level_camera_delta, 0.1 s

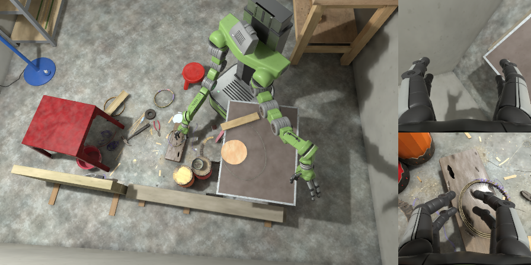R -295 2134 669, -32 79 -52, -85 0 53, 32, tips 18 -24 146, 18 24 146, -18 24 147, -18 -24 147. L 460 1446 172, 10 78 -61, -49 58 65, 126, tips 18 74 147, 18 -74 147, -18 -74 147, -18 74 147. Camera 2246, -6 95 32, 100 6 0

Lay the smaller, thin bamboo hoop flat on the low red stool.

R508504487500500500501t500500500i500500500m500500500r500500500 L500500500
